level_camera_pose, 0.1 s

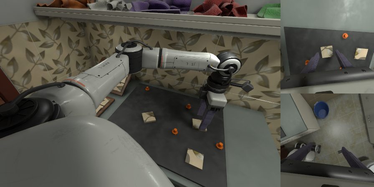R 477 256 -170, 0 100 0, 56 0 -83, 128. L 265 425 361, 0 100 0, -23 0 -97, 70. Base. Head 56 38. Camera 476, 0 62 79, 100 0 0
R619564208500600500556500417128 L566606340500600500477500403070 B500500500 E500500

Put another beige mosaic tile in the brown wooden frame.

L566609340500600500477500403070
